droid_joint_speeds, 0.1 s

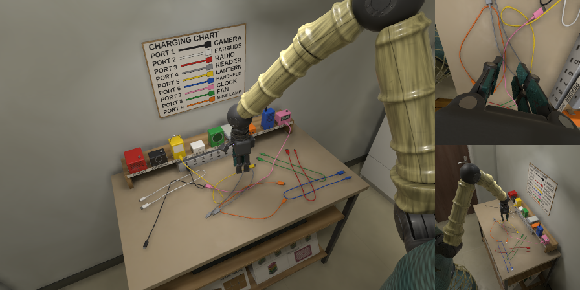R joints 160 15 -24 119 -9 -37 -44, 559 -497 143, -2 -1 -100, 39 -92 0, 30. Torso joints 478. Base. Camera 477 211 852, 18 -74 -64, -98 -19 -5

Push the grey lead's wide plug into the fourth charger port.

[-0.16, -0.13, 0.55, -0.07, -0.20, -0.04, -0.28, 0.73, 0.000, 0.000, 0.000, 0.00]
